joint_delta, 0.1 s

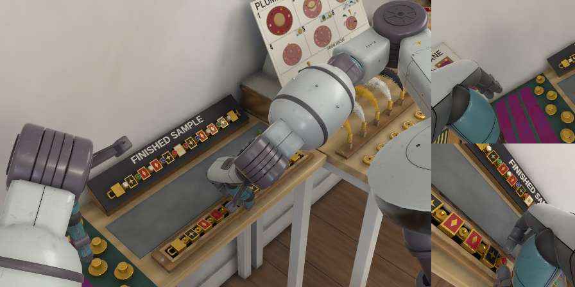R joints 142 38 -108 130 -124 93 -89, 648 -101 807, 0 -28 -96, 100 -4 1, 12, tips 24 35 133, 26 81 136, 9 56 86. L joints 129 69 -55 123 80 -97 49, 641 322 1079, 0 0 -100, -100 0 0, 119, tips 22 14 152, 30 -130 154, 6 -130 154. Torso joints 241. Base. Camera 72 514 1689, 55 -53 -64, -73 -69 -5

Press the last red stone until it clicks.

R498522510507499474503499t500499500i500500500m500499506 L501499500501500499501500 B500500500
